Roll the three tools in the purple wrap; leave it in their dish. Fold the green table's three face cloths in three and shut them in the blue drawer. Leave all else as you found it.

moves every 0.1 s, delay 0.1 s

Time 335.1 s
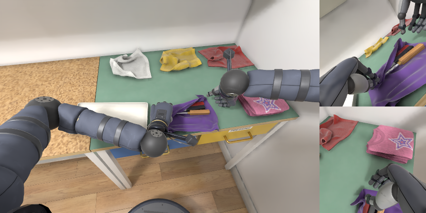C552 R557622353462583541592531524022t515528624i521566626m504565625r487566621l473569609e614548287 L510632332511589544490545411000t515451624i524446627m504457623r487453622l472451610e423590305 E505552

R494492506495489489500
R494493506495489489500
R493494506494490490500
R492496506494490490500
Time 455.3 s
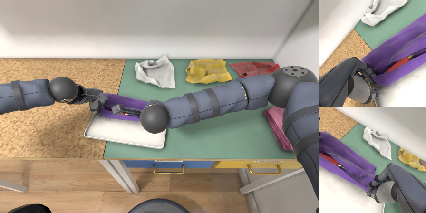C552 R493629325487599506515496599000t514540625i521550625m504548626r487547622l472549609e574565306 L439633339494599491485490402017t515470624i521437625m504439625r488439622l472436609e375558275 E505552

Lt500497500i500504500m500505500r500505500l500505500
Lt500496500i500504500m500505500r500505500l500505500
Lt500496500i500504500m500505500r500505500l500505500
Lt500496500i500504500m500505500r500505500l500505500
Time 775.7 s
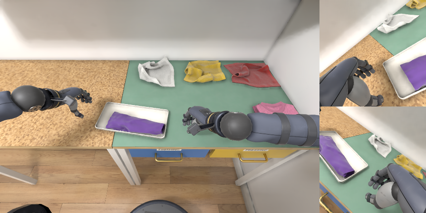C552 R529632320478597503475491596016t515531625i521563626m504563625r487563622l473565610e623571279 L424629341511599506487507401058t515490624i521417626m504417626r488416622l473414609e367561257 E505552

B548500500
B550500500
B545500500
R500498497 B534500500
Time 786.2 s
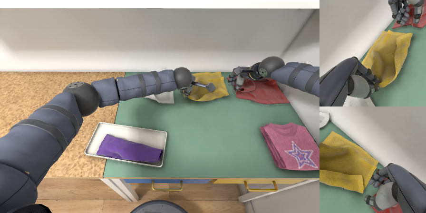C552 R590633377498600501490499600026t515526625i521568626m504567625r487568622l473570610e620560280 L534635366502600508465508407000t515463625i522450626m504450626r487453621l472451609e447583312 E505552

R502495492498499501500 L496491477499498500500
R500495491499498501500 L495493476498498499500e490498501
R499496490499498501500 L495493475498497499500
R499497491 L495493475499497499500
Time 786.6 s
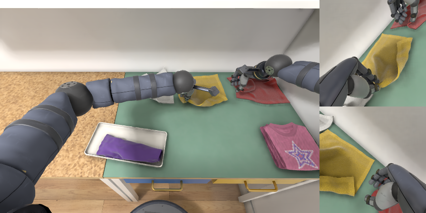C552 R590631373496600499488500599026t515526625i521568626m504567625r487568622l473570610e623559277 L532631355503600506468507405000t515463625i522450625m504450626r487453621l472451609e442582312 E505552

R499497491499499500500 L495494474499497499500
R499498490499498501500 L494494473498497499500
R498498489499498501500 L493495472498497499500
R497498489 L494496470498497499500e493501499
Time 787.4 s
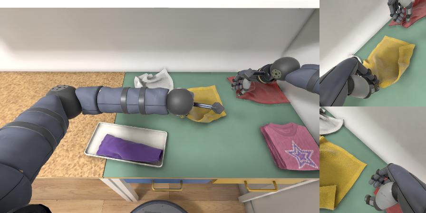C552 R588629364494600496484503599026t515526625i521568626m504567625r487568622l473570610e627558271 L527627330507600503477505403000t515463625i522450625m504450626r487453621l472451609e436586310 E505552

R496500493 L496500481
L499500494500499500500
R500501500499500501500 L500500500
hold
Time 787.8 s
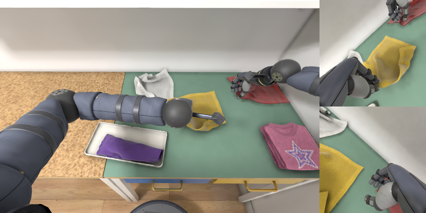C552 R587629362494600496483503599026t515526625i521568626m504567625r487568622l473570610e628557271 L526627324508600503479504402000t515463625i522450625m504450626r488453621l472451609e436588309 E505552

hold
hold
hold
R499499500
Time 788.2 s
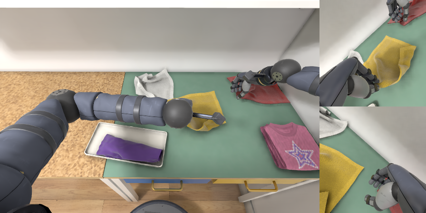C552 R587629362493600495483503598026t515526625i521568626m504567625r487568622l473570610e628557271 L525627324507600502479504402000t515463625i522450625m504450626r488453621l472451609e436588309 E505552

hold
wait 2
R502496496502500501500 L502487502499500499500
R504493491503500502500 L503475505499500498500e501487506
R505492489504500503500e510496484 L504470506500501497500e502484506
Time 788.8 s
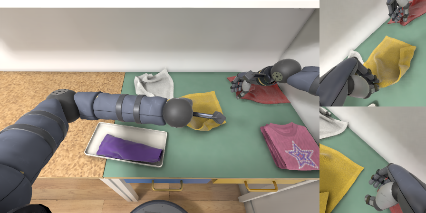C553 R587628360492600497483502599026t515526625i521568626m504567625r487568622l473570610e630557268 L526623325509600502480503402000t515463625i522450625m504450626r488453621l472451609e437585310 E505552

R506493488504500504500 L505470506500501497500e502486505
R506493489504500504500 L505471506499500497500e504487505
R505494489503499504500 L505472507499500497500e505486505
R506494488503499503500 L506471508499500497500
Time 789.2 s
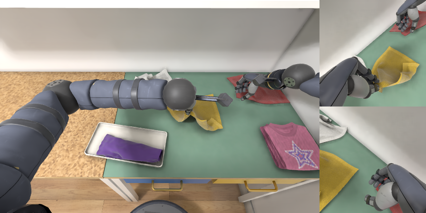C552 R589625357488599502483496598026t515526625i521568626m504567625r487568622l473570610e633556262 L528612327512599501479504402000t515463625i522450625m504450626r488453621l472451609e437581312 E505552

R506494488503500503500 L506471508500499497500
R506495487503500503500 L506472508500499497500
R506495487503500503500 L506472509499499496500
R507495488503500503500 L507472509499499496500
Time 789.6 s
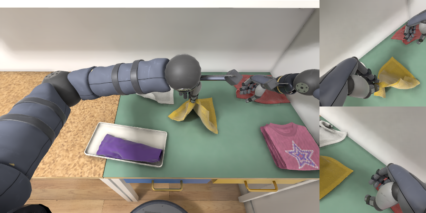C552 R592623351483598508483489598026t515526625i521568626m504567625r487568622l473570610e637557252 L531598331518598500480504402000t515463625i522450625m504450626r488453621l472451609e440574314 E505552

R506496487503499503500 L507472509499499496500
R507496486504499504500 L507472509500499496500
R506497487503500503500 L507474509500499497500
R504498492501500502500 L505484505500499498500
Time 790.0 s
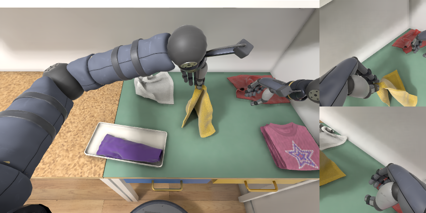C552 R595621345478597513483483597026t515526625i521568626m504567625r487568622l473570610e640557244 L534586335523597500482504402000t515463625i522450625m504450626r488453621l472451609e444569315 E505552

hold
R500500500500500500500
hold
hold
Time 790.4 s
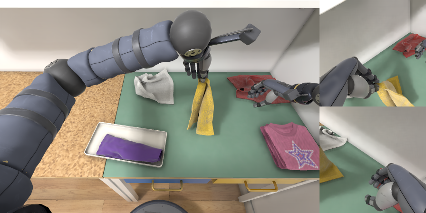C553 R595620344476596513483483597026t515526625i521568626m504567625r487568622l473570610e640557243 L535583336524597500483504402000t515463625i522450625m504450626r488453621l472451609e444568315 E505552

L500500500
hold
hold
hold
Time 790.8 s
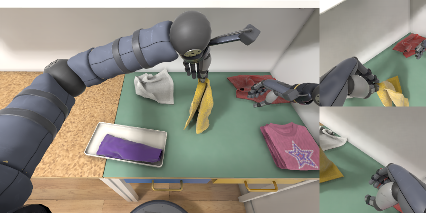C552 R595620344477596513483483597026t515526625i521568626m504567625r487568622l473570610e640557243 L535583336524597500483504402000t515463625i522450625m504450626r488453621l472451609e444568315 E505552

hold
hold
hold
hold
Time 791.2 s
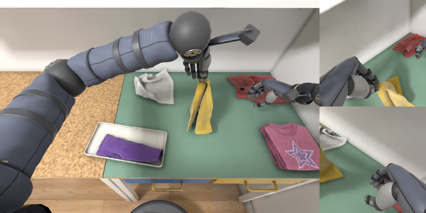C552 R595620344477596513483483597026t515526625i521568626m504567625r487568622l473570610e640557243 L535583336524597500483504402000t515463625i522450625m504450626r488453621l472451609e444568315 E505552

hold
hold
hold
hold
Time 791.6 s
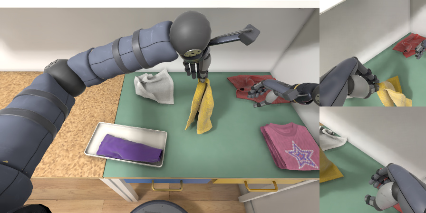C552 R595620344477596513483483597026t515526625i521568626m504567625r487568622l473570610e640557243 L535583336524597500483504402000t515463625i522450625m504450626r488453621l472451609e444568315 E505552

hold
hold
hold
hold
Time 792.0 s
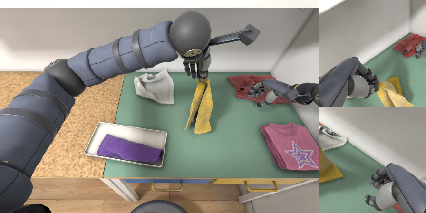C552 R595620344477596513483483597026t515526625i521568626m504567625r487568622l473570610e640557243 L535583336524597500483504402000t515463625i522450625m504450626r488453621l472451609e444568315 E505552

hold
hold
hold
hold
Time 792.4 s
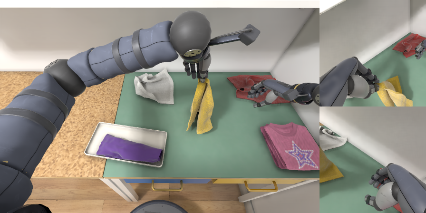C552 R595620344477596513483483597026t515526625i521568626m504567625r487568622l473570610e640557243 L535583336524597500483504402000t515463625i522450625m504450626r488453621l472451609e444568315 E505552

hold
hold
hold
hold
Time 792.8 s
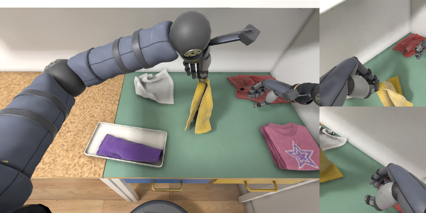C552 R595620344477596513483483597026t515526625i521568626m504567625r487568622l473570610e640557243 L535583336524597500483504402000t515463625i522450625m504450626r488453621l472451609e444568315 E505552

hold
hold
hold
hold
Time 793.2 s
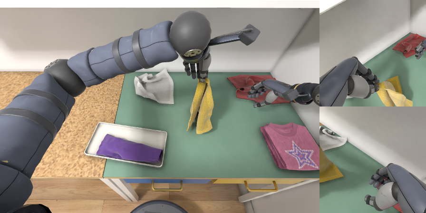C552 R595620344477596513483483597026t515526625i521568626m504567625r487568622l473570610e640557243 L535583336524597500483504402000t515463625i522450625m504450626r488453621l472451609e444568315 E505552

hold
hold
hold
hold
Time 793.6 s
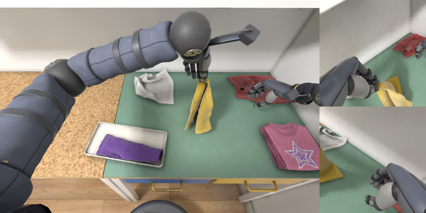C552 R595620344477596513483483597026t515526625i521568626m504567625r487568622l473570610e640557243 L535583336524597500483504402000t515463625i522450625m504450626r488453621l472451609e444568315 E505552

hold
hold
hold
hold
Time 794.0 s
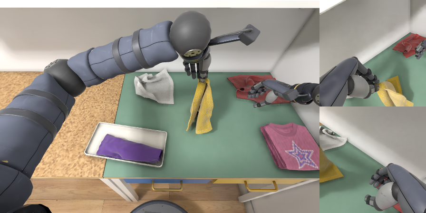C552 R595620344477596513483483597026t515526625i521568626m504567625r487568622l473570610e640557243 L535583336524597500483504402000t515463625i522450625m504450626r488453621l472451609e444568315 E505552

hold
hold
hold
hold
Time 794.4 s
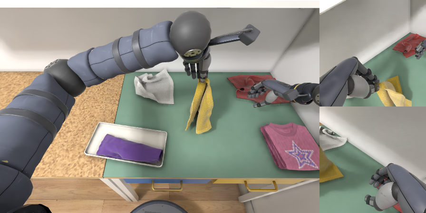C552 R595620344477596513483483597026t515526625i521568626m504567625r487568622l473570610e640557243 L535583336524597500483504402000t515463625i522450625m504450626r488453621l472451609e444568315 E505552

hold
hold
hold
hold
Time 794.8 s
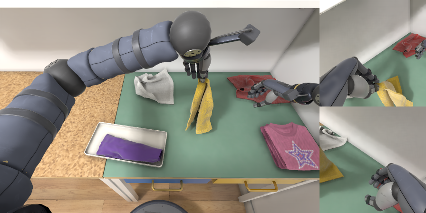C552 R595620344477596513483483597026t515526625i521568626m504567625r487568622l473570610e640557243 L535583336524597500483504402000t515463625i522450625m504450626r488453621l472451609e444568315 E505552

R491502494498499502500r500501500 L500497500
R483505489496498504500t500491500i500509500m500509500r500509500l500509500 L500495500
R480506487495498504500 L500495499
R480505486495498504500 L500495499e500494501
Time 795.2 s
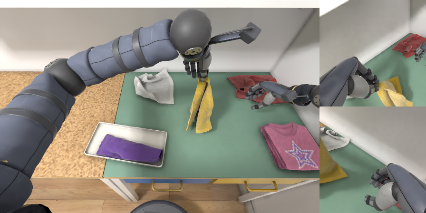C552 R592621341474596510482485597030t515524625i521570626m504570625r487570622l473573610e640557243 L535582336524597500483504402000t515463625i522450625m504450626r488453621l472451609e444568315 E505552

R480506486495498505500 L500495500
R480506486495498505500 L499495500
R480506487495498504500 L500495500e498492501
R480506487495498504500 L500495500e498490501
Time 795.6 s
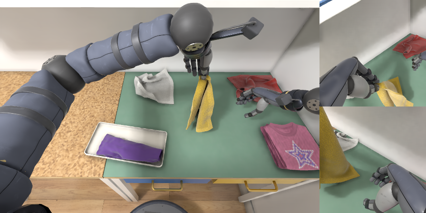C552 R582624334466594501479492598044t515517625i521576626m504576625r487576622l473579610e640558243 L535580336524597500483504402000t515463625i522450625m504450626r488453621l472451609e444564316 E505552

R480506486495498505500 L499495500e497490501
R480505486496498505500 L499495499e496489501
R480505487496498505500 L500495500
R481505488495498504500 L500495500
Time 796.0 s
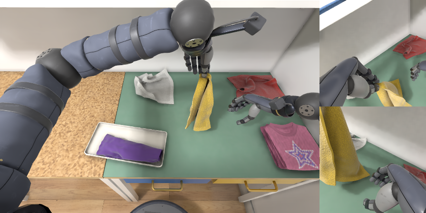C552 R573627328460591494477497597044t515517625i521576626m504576625r487576622l473579610e639559244 L535578336524597500483504402000t515463625i522450625m504450626r488453621l472451609e443560316 E505552

R488504492
hold
hold
hold
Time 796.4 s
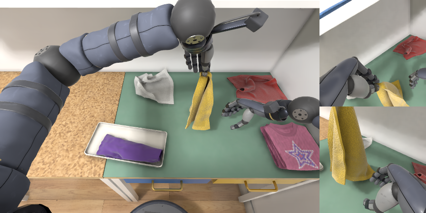C553 R569628325458590489476500597044t515517625i521576626m504576625r487576622l473579610e639559245 L535577336524597500483504402000t515463625i522450625m504450626r488453621l472451609e443560316 E505552

hold
hold
hold
hold
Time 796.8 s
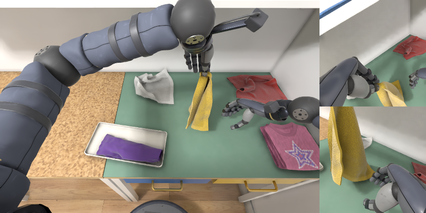C552 R569628325458590490476500597044t515517625i521576626m504576625r487576622l473579610e639559245 L535577336524597500483504402000t515463625i522450625m504450626r488453621l472451609e443560316 E505552

hold
hold
hold
hold
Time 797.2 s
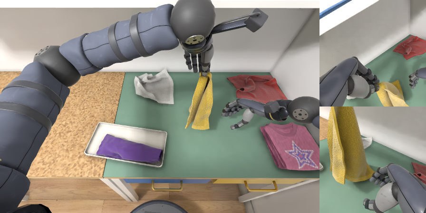C552 R569628325458590490476500597044t515517625i521576626m504576625r487576622l473579610e639559245 L535577336524597500483504402000t515463625i522450625m504450626r488453621l472451609e443560316 E505552

hold
hold
hold
hold
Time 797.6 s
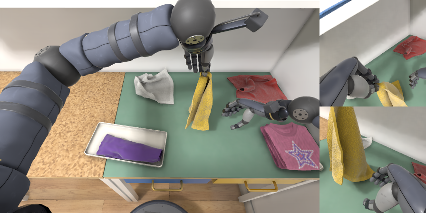C552 R569628325458590490476500597044t515517625i521576626m504576625r487576622l473579610e639559245 L535577336524597500483504402000t515463625i522450625m504450626r488453621l472451609e443560316 E505552

hold
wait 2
R492500496499502501500t500505500i500495500m500496500r500495500l500498500
R485500491498504501500i500497500m500499500l500495500
R483501489498504501500t501511498i500494499m500497499
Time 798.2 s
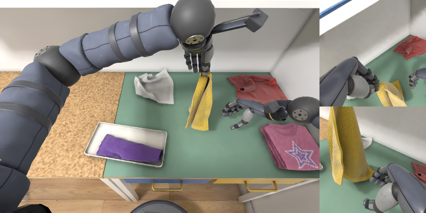C552 R568628325457590490477500597042t515518625i521575626m504575625r487575622l473579610e639559245 L535577336524597500483504402000t515463625i522450625m504450626r488453621l472451609e443560316 E505552

R484501490498505501500t500503500i500498500m500499500
R484501492497505501500t501508498i500494499m500497499e498499507
R484500494497505501500t500496500i500501500m500498500
R485500495497504500500
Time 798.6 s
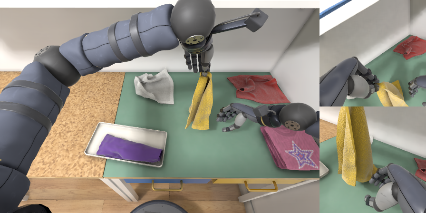C552 R560628320455589489484504599030t515526624i521570625m504573625r487572622l473574610e639559246 L535577336524597500483504402000t515463625i522450625m504450626r488453621l472451609e443560316 E505552

R486501496498504500500t499495501
R487501498499503501500
R487501498
R488501499
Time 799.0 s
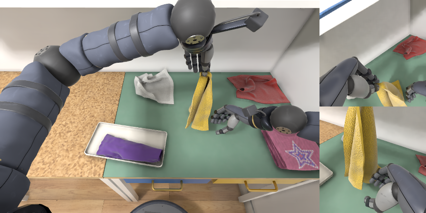C552 R554629319454588489490507599034t515522624i521572625m504571625r487572622l473574610e637561251 L535577336524597500483504402000t515463625i522450625m504450626r488453621l472451609e443560316 E505552

R489501499
R489500499
R489500499
R490501500
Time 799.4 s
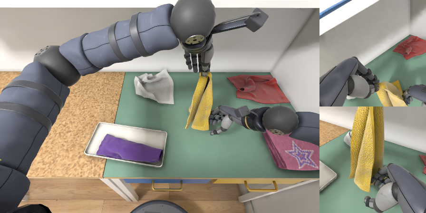C552 R549629318454588489490507599034t515522624i521572625m504571625r487572622l473574610e636562254 L535577336524597500483504402000t515463625i522450625m504450626r488453621l472451609e443560316 E505552

R492501500
R495500500
hold
hold
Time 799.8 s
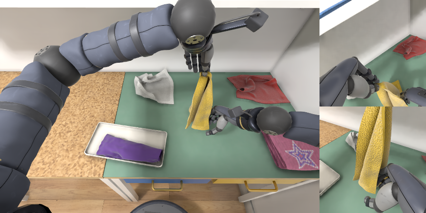C553 R546629318454588489490507599034t515522624i521572625m504571625r487572622l473574610e635563256 L535577336524597500483504402000t515463625i522450625m504450626r488453621l472451609e443560316 E505552

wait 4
Rt500505500i500496500m500496500r500494500l499497500
R500500500
Rt500505500i500496500m500496500r500494500l500496500
Rt500504500i500496500m500496500r500494500l500495500
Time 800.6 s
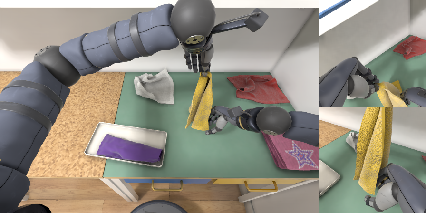C552 R546629318454588489490507599026t515527624i521568625m504568625r487566622l472571610e635563256 L535577336524597500483504402000t515463625i522450625m504450626r488453621l472451609e443560316 E505552

Rt500504500i500496500m500496500r500494500l500494500
Rt500504500i500496500m500496500r500494500l500494500
Rt500504500i500496500m500496500r500494500l500494500
Rt500504500i500496500m500496500r500494500l500494500
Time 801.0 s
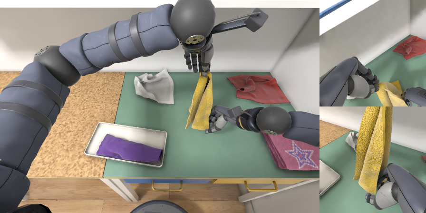C552 R546629318454588489490507599016t515532624i521563625m504563625r487559622l472564610e635563256 L535577336524597500483504402000t515463625i522450625m504450626r488453621l472451609e443560316 E505552

Rt500504500i500496500m500496500r500494500l500494499
Rt500504500i500496500m500496500r500494500l500493499
Rt500504500i500495500m500496500r500494499l500494500
Rt500504500i500495500m500496500r500495499l500495500
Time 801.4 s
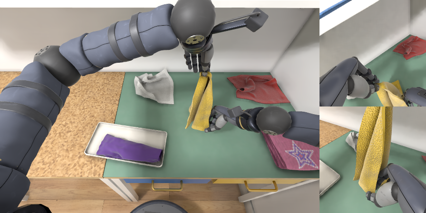C552 R546629318454588489490507599007t515536624i521558625m504558625r487551622l472556609e635563256 L535577336524597500483504402000t515463625i522450625m504450626r488453621l472451609e443560316 E505552

Rt500504500i500495500m500496500l500495500
Rt500505500i500495500m500496500l500495500
Rt500506500i500494499m500495500
Rt500507499i500493498m500495500
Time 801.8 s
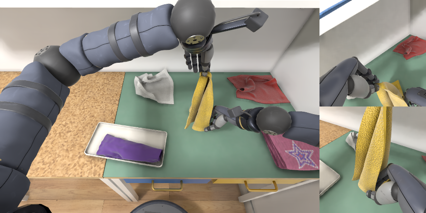C552 R546629318454588489490507599000t515538625i521555626m504553625r487547621l472550609e635563256 L535577336524597500483504402000t515463625i522450625m504450626r488453621l472451609e443560316 E505552

Rt500505499i500492498m500495500
Rt501508498i499495499m500498499
Rt501517495i498491497m500496498
Rt502525491i498487495m501494497
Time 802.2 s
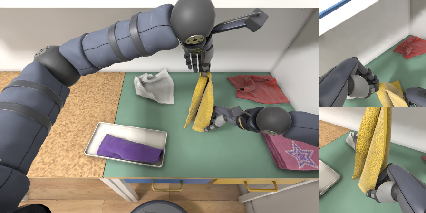C552 R546629318454588489490507599000t515538626i521553626m504551626r487547621l472549609e635563256 L535577336524597500483504402000t515463625i522450625m504450626r488453621l472451609e443560316 E505552

Rt503527490i499486494m501493496
hold
hold
hold
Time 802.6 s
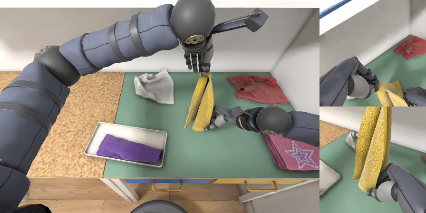C552 R546629318454588489490507599000t515541626i522553626m504551626r487547621l472549609e635563256 L535577336524597500483504402000t515463625i522450625m504450626r488453621l472451609e443560316 E505552

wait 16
R509494501500499500500 L498500499
R519488503 L496500499
R522485504501499500500 L495499499
R520485504501498500500 L495499499
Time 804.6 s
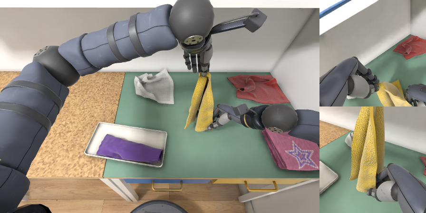C553 R551626319454588489489506599000t515541625i523553626m504552626r487547621l472549609e637560251 L534577336524597500483504402000t515463625i522450625m504450626r488453621l472451609e442560316 E505552

R519484504 L494500499
R519484505501499500500 L494500500
R517483505501499499500 L494500500499500500500
R516482505501499498500 L494500499
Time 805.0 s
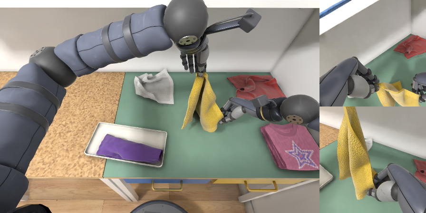C552 R559619321454588490487505599000t515541625i523553626m504552626r487547621l472549609e639557245 L532577336524597500483504402000t515463625i522450625m504450626r488453621l472451609e440561316 E505552

R515481506501499498500 L494501498
R514480507502500498500 L493501499
R513479507502500497500 L493502499499499500500
R512479507502500497500 L493503499
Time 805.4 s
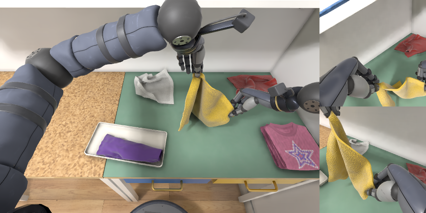C552 R565612324457590491486503599000t515541625i523553626m504552626r487547621l472549609e640555242 L530577335524597499483503402000t515463625i522450625m504450626r488453621l472451609e438561316 E505552

R512479508502500497500 L493503499
R512478508502500497500 L493503499
R510478508502500496500e499492500 L494503499499499501500
R509478508502500496500 L495503499
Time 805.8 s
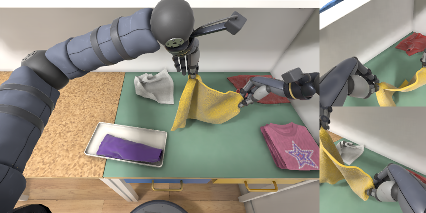C552 R571603327461592494486501599000t515541625i523553626m504552626r487547621l472549609e640554241 L527579335524597498484503401000t515463625i522450625m504450626r488453621l472451609e435563315 E505552

R509477508501500495500 L495503499
R508477507501500494500 L495504499500499501500
R507477507501500493500 L496503499500499502500
R507477507501500492500 L497503498499499502500
